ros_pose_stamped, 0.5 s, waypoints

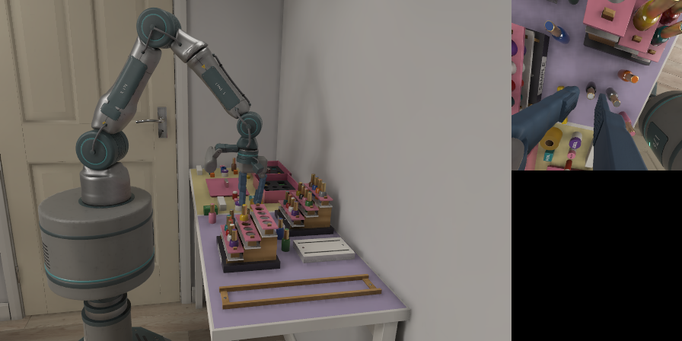R 388 -285 871, -4 1 -100, -93 38 4, 30. Base. Camera -228 -1253 1305, 54 80 -28, 83 -55 3
pose: {position: {x: 0.3876, y: -0.2851, z: 0.8710}, orientation: {x: 0.558, y: -0.830, z: -0.017, w: 0.012}}
gripper: {position: 0.0296}
base: {forward: 0.0000, left: 0.0000, turn_left: 0.000}

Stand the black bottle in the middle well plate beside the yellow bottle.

pose: {position: {x: 0.3902, y: -0.2866, z: 0.8381}, orientation: {x: 0.561, y: -0.827, z: -0.017, w: 0.012}}
base: {forward: 0.0000, left: 0.0003, turn_left: 0.000}
